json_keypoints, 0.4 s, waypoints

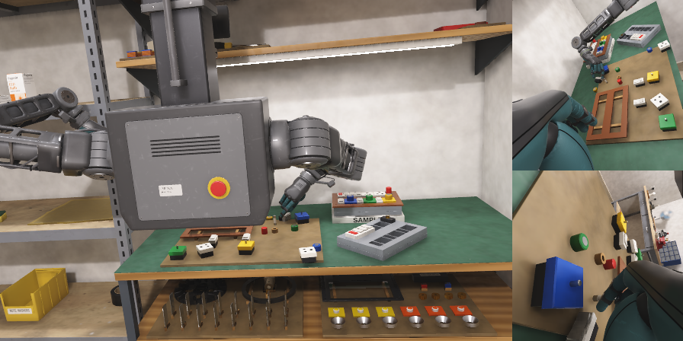R 612 -152 42, 25 51 -82, -90 43 -1, 37, tips 15 11 125, 15 83 126, 6 43 74, -10 40 66. L 321 383 329, 1 1 -100, -51 86 0, 96, tips 15 12 123, 21 -106 124, 4 -106 125, -13 -107 122. Base. Camera -924 -256 538, 97 13 -21, 12 -99 -8
{"right": {"points": [581.9, -213.2, 140.9, 637.8, -164.2, 42.4, 586.5, -139.4, 42.1], "thumb": [15.0, 11.1, 124.8], "index": [15.3, 82.7, 125.8], "middle": [6.4, 43.4, 74.3], "ring": [-10.0, 40.3, 65.8]}, "left": {"points": [319.7, 381.3, 449.1, 291.6, 432.5, 329.3, 350.5, 332.5, 329.0], "thumb": [15.0, 12.0, 123.1], "index": [21.1, -105.7, 124.2], "middle": [4.0, -106.2, 125.3], "ring": [-12.5, -106.9, 121.5]}, "base": [0.0, 0.0, 0.000]}

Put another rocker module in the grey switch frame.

{"right": {"points": [582.2, -213.4, 125.9, 638.2, -164.5, 27.6, 587.2, -139.8, 27.1], "thumb": [15.0, 10.9, 124.8], "index": [15.3, 82.9, 125.8], "middle": [6.4, 43.4, 74.1], "ring": [-10.0, 40.3, 65.5]}, "left": {"points": [319.8, 381.3, 449.2, 291.7, 432.5, 329.4, 350.5, 332.5, 329.0]}, "base": [0.0, -0.1, 0.000]}
